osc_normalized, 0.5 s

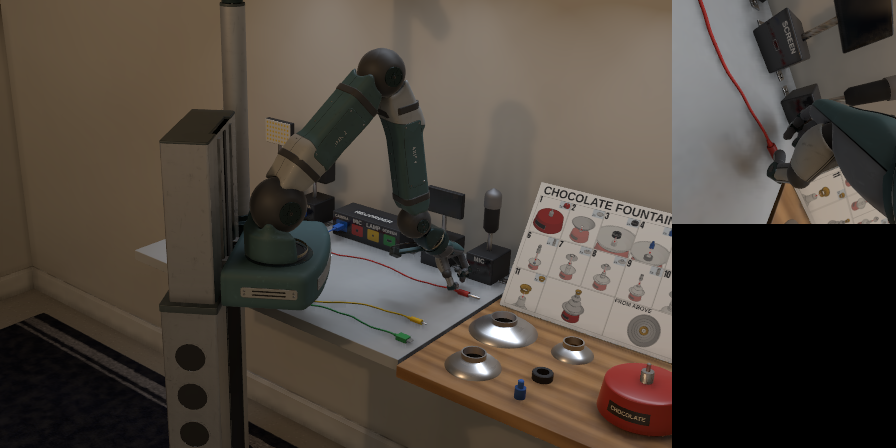R 447 277 22, 39 -15 -91, 43 90 4, 11, tips 18 28 106, 18 66 107, 6 43 74. Base. Camera 355 -1684 946, -10 92 -37, 99 11 1

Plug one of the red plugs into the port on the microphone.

[0.037, -0.018, -0.139, -0.002, 0.001, -0.015, 0.78, 0.000, 0.000, 0.000, 0.000, 0.000, 0.000, 0.000, 0.000, 0.000, 0.000, 0.000, 0.000]
